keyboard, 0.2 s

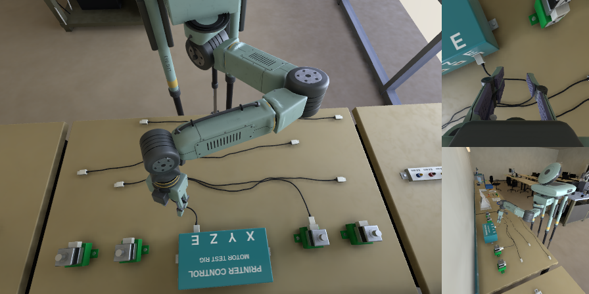R -129 622 101, -5 97 -26, -94 4 33, 44. Base. Camera 711, 1 91 41, 100 -1 0

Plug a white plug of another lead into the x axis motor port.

> a24 w12 k2 e7 l1
